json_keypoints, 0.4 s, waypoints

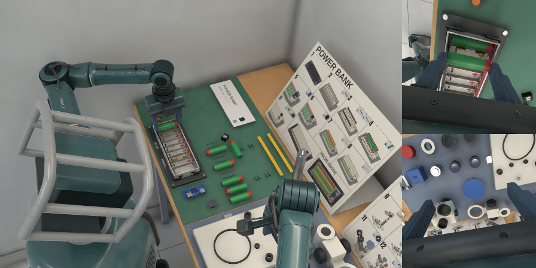R 376 -178 270, 0 0 -100, 0 100 0, 110. L 321 431 61, 0 1 -100, 100 1 0, 64. Base. Camera 85 -511 1125, 23 61 -76, 93 -36 -1
{"right": {"points": [376.4, -178.3, 390.2, 376.4, -243.3, 270.2, 376.4, -113.3, 270.2]}, "left": {"points": [320.6, 430.0, 180.5, 362.8, 431.2, 60.6, 279.0, 430.1, 60.4]}, "base": [0.0, 0.0, 0.000]}

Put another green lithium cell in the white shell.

{"left": {"points": [320.5, 430.4, 178.3, 357.9, 431.2, 58.3, 283.1, 431.1, 58.3]}, "base": [-0.1, 0.1, 0.000]}
